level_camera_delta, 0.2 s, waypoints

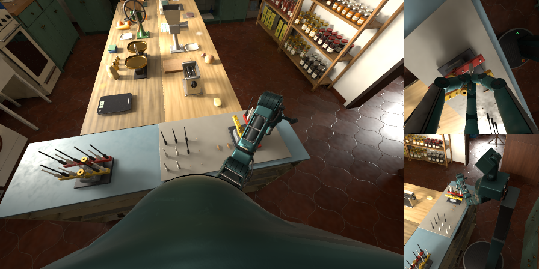R 283 598 396, 1 100 -1, -78 0 -62, 3, tips 0 -10 152, 7 4 153, -10 6 153. Base. Camera 774, 0 85 53, 100 0 0

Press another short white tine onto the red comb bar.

R499471501500500500503t500499499i502501500m498501500 B500500500
